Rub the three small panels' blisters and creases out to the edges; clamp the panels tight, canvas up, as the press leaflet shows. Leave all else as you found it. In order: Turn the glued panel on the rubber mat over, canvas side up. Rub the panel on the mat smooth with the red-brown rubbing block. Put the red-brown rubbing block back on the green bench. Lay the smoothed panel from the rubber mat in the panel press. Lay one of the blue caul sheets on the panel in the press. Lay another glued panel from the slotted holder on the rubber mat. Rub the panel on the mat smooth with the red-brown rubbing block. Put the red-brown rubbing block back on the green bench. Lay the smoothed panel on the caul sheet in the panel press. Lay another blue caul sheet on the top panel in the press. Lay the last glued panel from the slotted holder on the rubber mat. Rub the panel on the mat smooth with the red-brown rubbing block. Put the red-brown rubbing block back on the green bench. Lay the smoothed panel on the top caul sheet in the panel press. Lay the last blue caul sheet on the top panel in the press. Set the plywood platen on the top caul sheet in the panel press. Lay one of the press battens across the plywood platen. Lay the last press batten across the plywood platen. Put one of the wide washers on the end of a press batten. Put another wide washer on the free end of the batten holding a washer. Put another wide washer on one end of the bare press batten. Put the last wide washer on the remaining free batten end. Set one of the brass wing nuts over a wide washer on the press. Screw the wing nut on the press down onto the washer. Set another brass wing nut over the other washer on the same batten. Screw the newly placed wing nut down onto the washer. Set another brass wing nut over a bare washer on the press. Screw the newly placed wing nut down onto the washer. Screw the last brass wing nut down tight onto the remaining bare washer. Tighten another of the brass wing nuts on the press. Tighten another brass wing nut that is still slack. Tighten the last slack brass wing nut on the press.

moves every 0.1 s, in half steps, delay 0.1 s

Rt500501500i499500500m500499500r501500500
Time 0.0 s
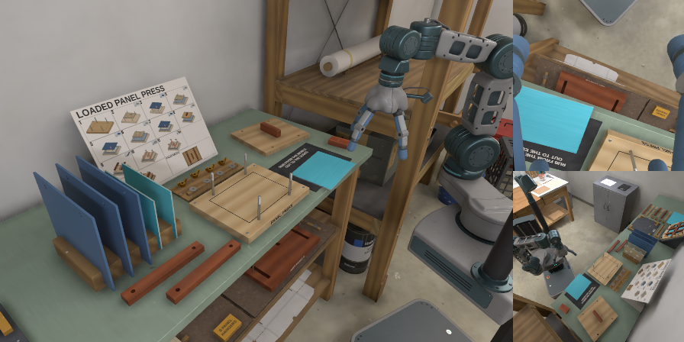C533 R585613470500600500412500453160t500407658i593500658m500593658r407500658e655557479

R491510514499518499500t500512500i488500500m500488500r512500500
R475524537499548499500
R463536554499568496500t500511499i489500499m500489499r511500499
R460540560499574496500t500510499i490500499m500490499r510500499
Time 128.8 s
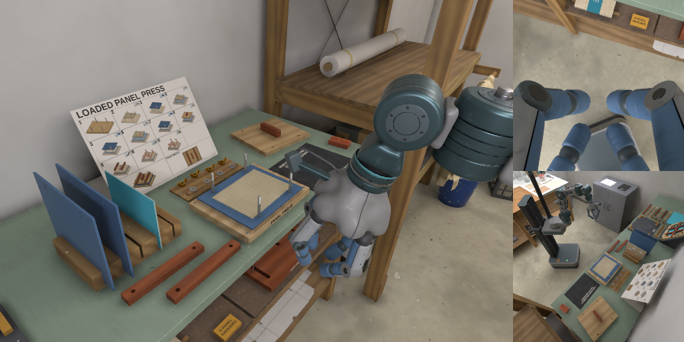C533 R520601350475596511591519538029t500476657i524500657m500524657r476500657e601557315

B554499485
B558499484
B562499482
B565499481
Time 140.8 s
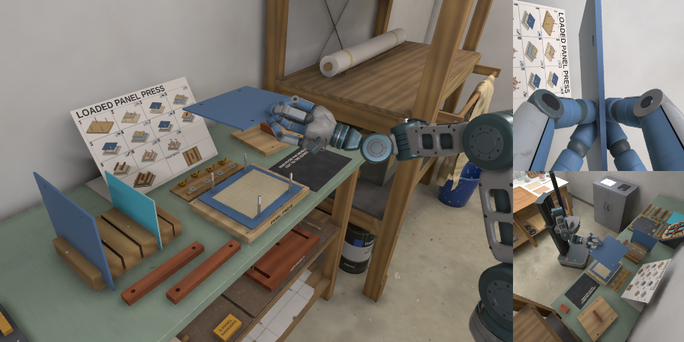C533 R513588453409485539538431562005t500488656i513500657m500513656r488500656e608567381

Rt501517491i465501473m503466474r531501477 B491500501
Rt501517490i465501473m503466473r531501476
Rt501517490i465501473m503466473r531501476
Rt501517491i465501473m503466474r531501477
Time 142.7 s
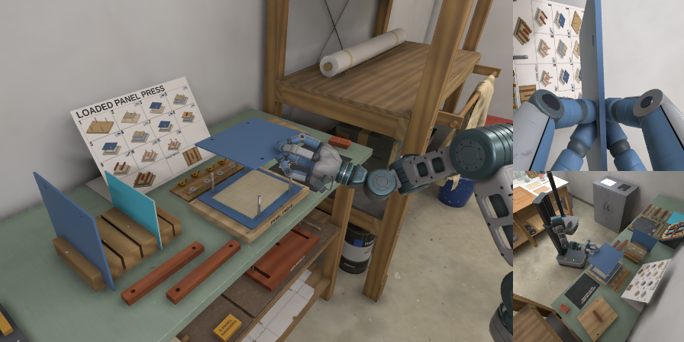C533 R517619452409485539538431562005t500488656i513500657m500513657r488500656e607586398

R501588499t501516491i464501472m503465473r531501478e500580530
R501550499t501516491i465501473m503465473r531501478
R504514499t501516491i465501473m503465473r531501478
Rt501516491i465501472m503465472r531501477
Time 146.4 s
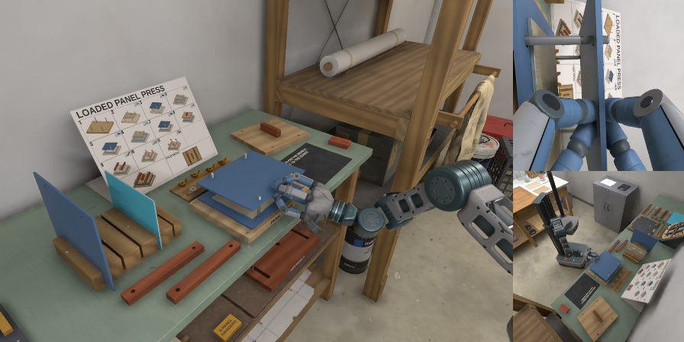C533 R515643452409486538537430561006t500488656i513500657m500513657r488500656e607605403

Rt500498500i502500500m500502500r498500500
Rt500496500i504500500m500504500r496500500
R497498500496500493500t500489500i509500499m500509499r489500500
R499500499487500480500t500487500i510500499m500511499r487500500
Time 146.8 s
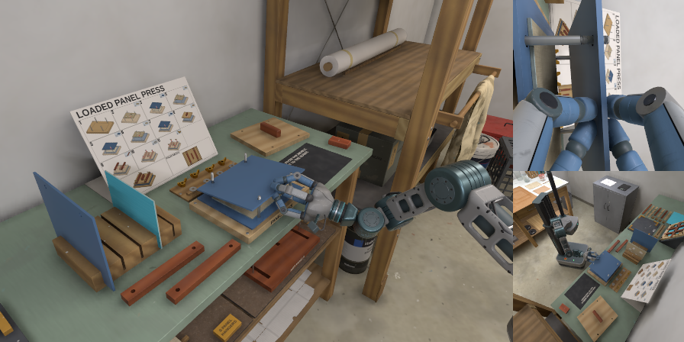C533 R515643452409486538536430561013t500485656i517500658m500517657r485500656e607605403

R497504497478498471500t500489501m500509500r487500501
R497508497474498467500t500496501i503500501m500504501r494500501
R497508497476500465500t500500501i501500501m500500501r499500501
R499506496476500465500r502500500
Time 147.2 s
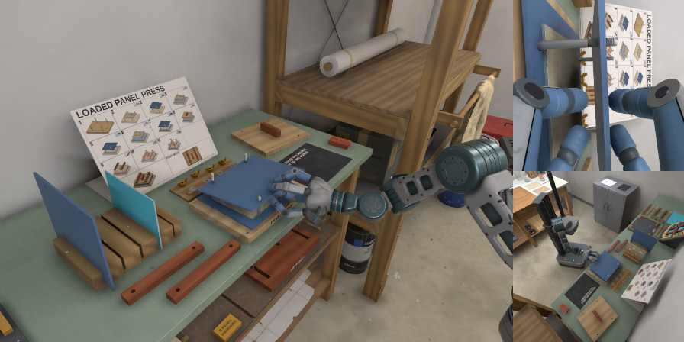C533 R515645451408514537519435573034t500473658i526500658m500526657r472500657e606586396

R497504497474500467500r502500500
R497506500474500467500
R497506500476500465500
R497506500476500465500
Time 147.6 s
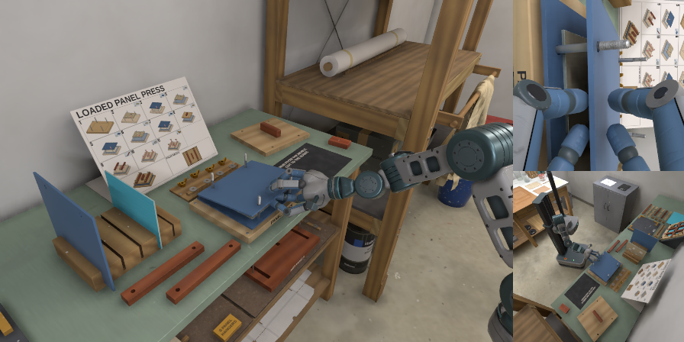C533 R514647451414538532506444583032t500474657i526500658m500525658r474500657e604578391

R500506497478500468500
R506506492481500474500
R516502485486500483500
R526500475
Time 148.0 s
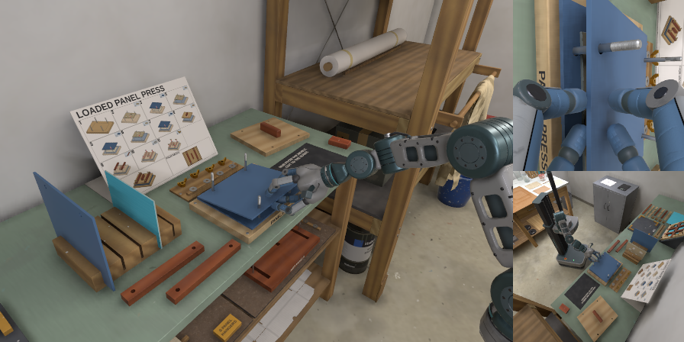C533 R516649449424561525495458591032t500474658i526500658m500525658r474500657e602573386

R526500478
R515500486r501500500
hold
hold
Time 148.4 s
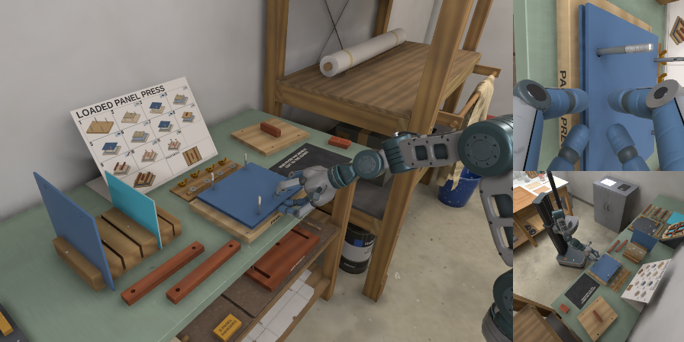C533 R520649446425561524495458591032t500474658i526500658m500525658r474500657e604571384

hold
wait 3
R500502500
hold
hold
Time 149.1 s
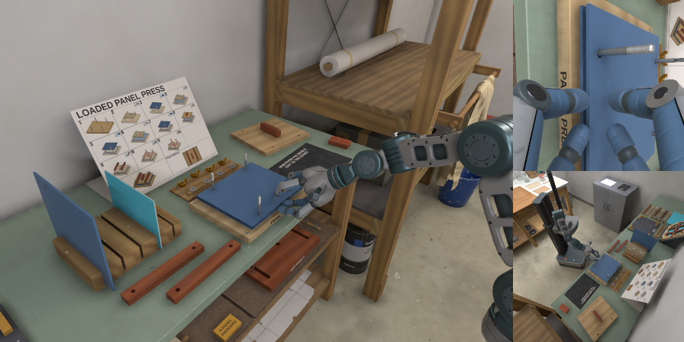C533 R520650446425561524495458591032t500474658i526500658m500525658r475500657e604571384

hold
R513476488501500499500
R522452477499500496500t500501499i498500499m500498499r501500499
R512436469495504486500t500501500i499500500m500499500r501500500
R493436469490510474500i499500500
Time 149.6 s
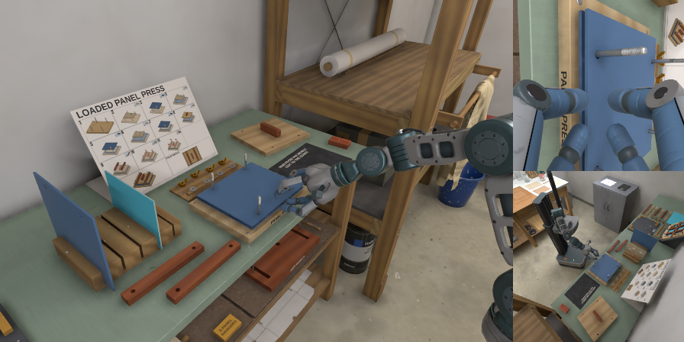C533 R523643443426563524495459591031t500475657i525500657m500525657r475500657e607566377

R474436469487514468500
R473436471487516466500
R475440474487516466500
R473442474487516466500
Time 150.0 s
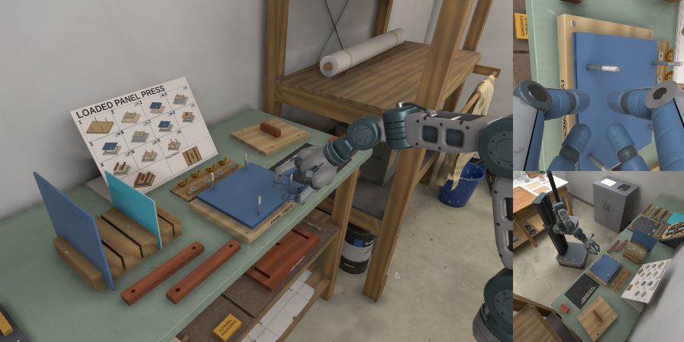C533 R519630437445580524495468595030t500475658i525500658m500524658r475500657e599562368

R474444475488516467500
R474446475491516467500
R477448478491516467500
R477452478491514470500
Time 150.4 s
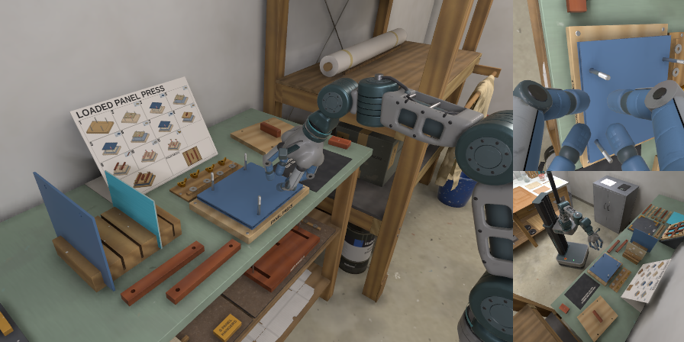C533 R515621432465591523499475597030t500475658i525500658m500524658r475500657e590563367

R484472482494510481500
hold
hold
hold
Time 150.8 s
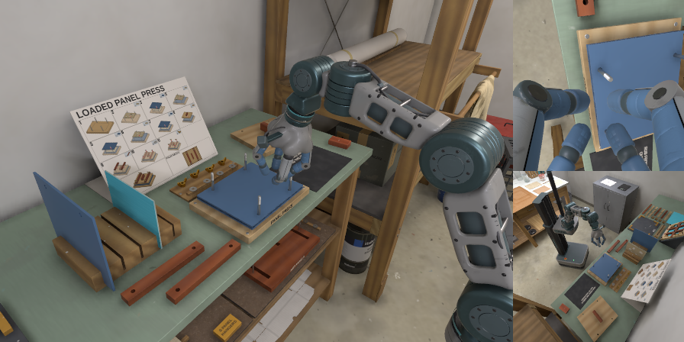C533 R513614429479596521503479598030t500475658i525500658m500524658r475500657e578566366

hold
hold
hold
B506500501
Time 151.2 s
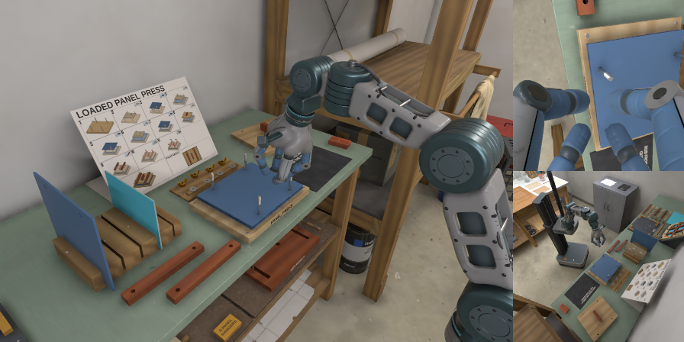C533 R513614429479596521503479598030t500475658i525500658m500524658r475500657e578566366

B516500504
B528500506
B539500509
B548501511
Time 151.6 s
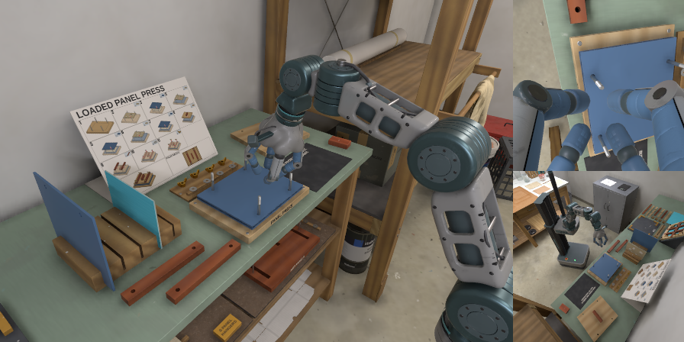C533 R503614429479595521501479598030t500475658i525500658m500524658r475500657e566566367

R497500500 B555501513
B560501512
B563501511
B565501513
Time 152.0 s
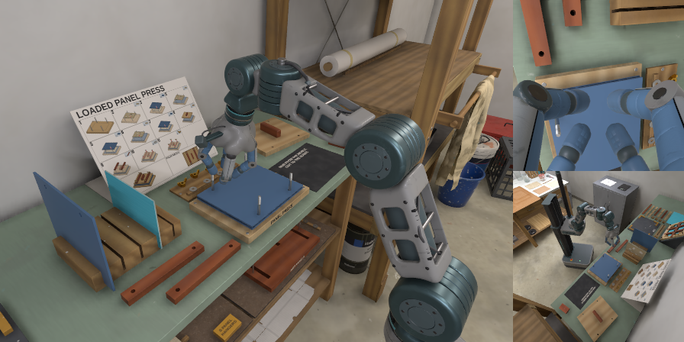C533 R473614428478596520498479598030t500475658i525500658m500524658r475500657e537566369

B564501513
B560501512
B555500511
B548500509
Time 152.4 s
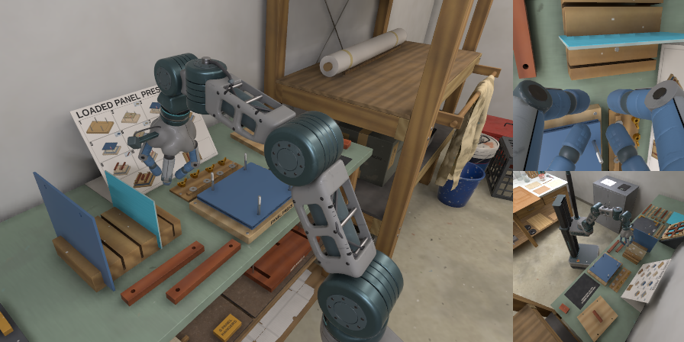C533 R444614426477596519494479598030t500475658i525500658m500524658r475500657e515566370

B539500509
B529500508
B518500504
hold
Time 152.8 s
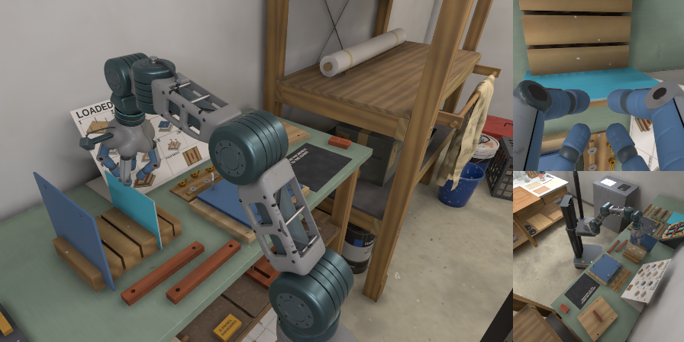C533 R424614425477596518492479597030t500475658i525500658m500524658r475500657e495566370

hold
hold
hold
R499504501
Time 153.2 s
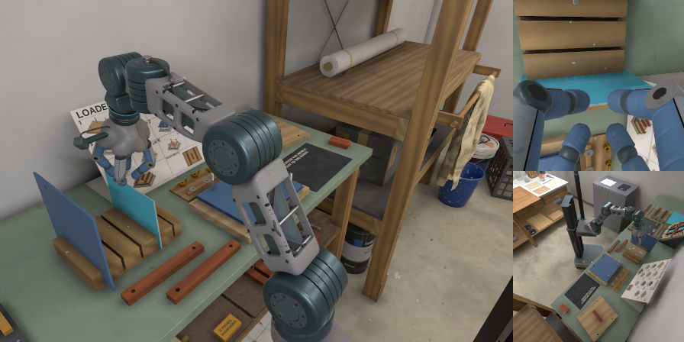C533 R423614425477596518492479597030t500475658i525500658m500524658r475500657e494566370

R505522506
R508544512
R501556513
R493552512t500505500i495500500m500495500r505500500
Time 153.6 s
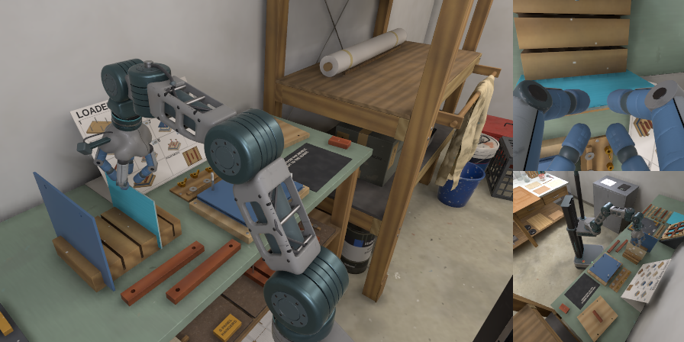C533 R423620426477596518491479597030t500475658i525500658m500524658r475500657e495566371

R491538508
R496522504t500505500i495500500m500495500r505500500
R499508501t500505500i495500500m500495500r505500500
Rt500505500i495500500m500495500r505500500
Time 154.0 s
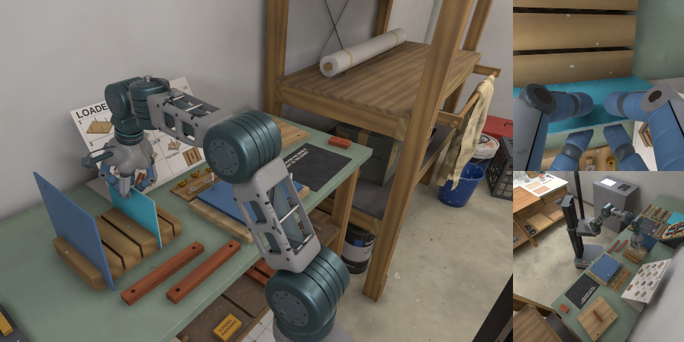C533 R422628428477596518491479597020t500481658i520500658m500519658r480500657e494567372

Rt500505500i495500500m500495500r505500500
Rt500505500i494500500m500494500r505500500
Rt500506500i494500500m500494500r505500500
Rt500501499i499500499m500498499r501500499
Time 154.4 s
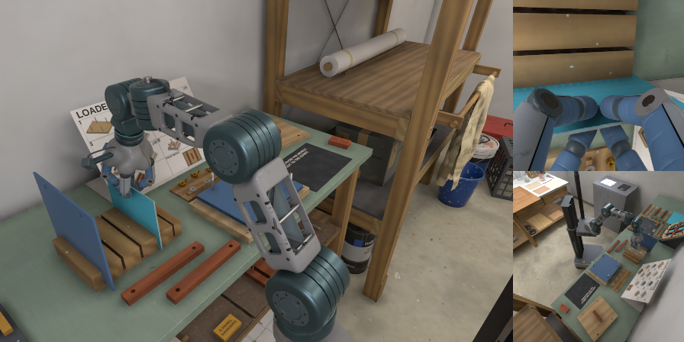C533 R422628428477596518491479597011t500485658i515500658m500515658r485500658e494567372

Rt500509494i486500492m500485491r514500492
Rt500518488i474500482m500472481r527500482
Rt500524484i466500474m500465473r535500474
Ri467500476m500466475r533500476
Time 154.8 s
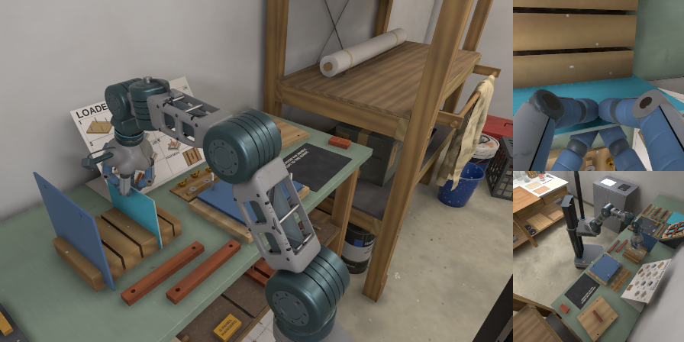C533 R422628428477596518491479597004t500489656i512500656m500512657r488500656e494567372

Rt500521486m500467475
R501482499
R501454499
R501434499
R501428499
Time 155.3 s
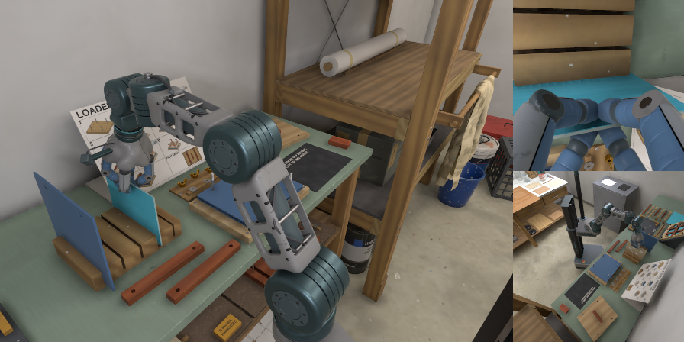C533 R422621428477595518492479597004t500489656i512500656m500512657r488500656e493567371

R517440486
R544460465
R570478446
R581490435
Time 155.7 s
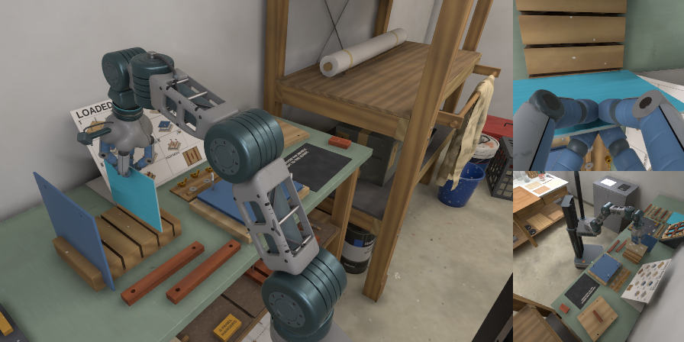C533 R428611423477595519491479597004t500489656i512500656m500512657r488500656e501562366

R579494435
R573494443
R566488477506488495500
R558482530516468488500
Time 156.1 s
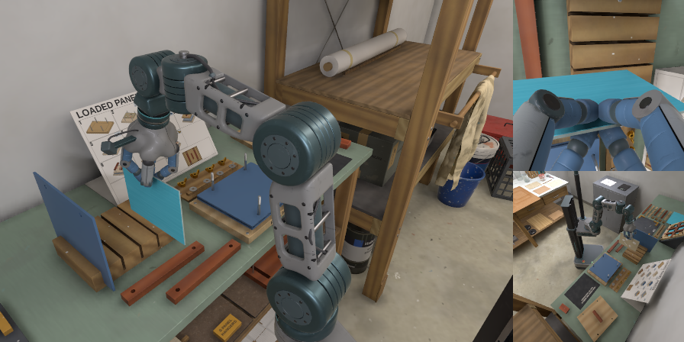C533 R444609411476595519490478597004t500489656i512500656m500512657r488500656e518557355

R556478571525454482500e505500506
R559478590530450483500
R563476594534450484500
R566474597537452487500
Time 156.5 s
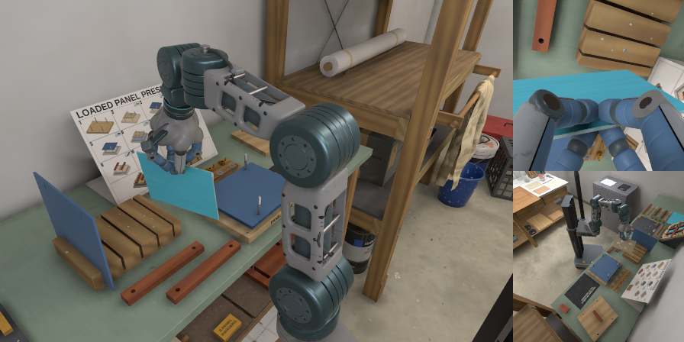C533 R456605426478593530458463583004t500489656i512500656m500512657r488500656e521557356

R566480600541452491500
R570486601543456496500
R570498599542458499500
R566518594542462501500
